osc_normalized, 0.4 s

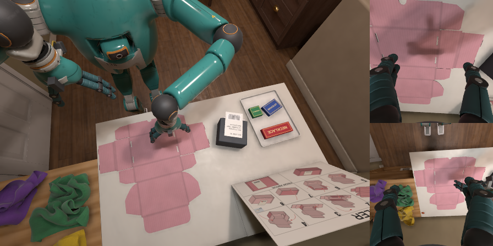R 436 -62 332, 0 0 -100, 0 100 0, 126, tips 0 -75 146, 12 74 147, -12 74 147. L 533 147 117, 0 -2 -100, 0 100 -2, 126, tips 0 75 145, 12 -74 147, -12 -74 147. Base. Camera 736 159 751, -35 8 -93, 24 97 0

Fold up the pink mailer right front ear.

[0.029, 0.012, -0.071, 0.000, 0.000, 0.000, -0.68, 0.000, 0.082, 0.002, 0.000, -0.083, 0.002, 0.000, -0.083, 0.002, 0.000, 0.000, 0.000, 0.000, 0.000, 0.000, -0.69, 0.000, -0.083, 0.002, 0.000, 0.084, 0.002, 0.000, 0.084, 0.002, 0.000, 0.000, 0.000]
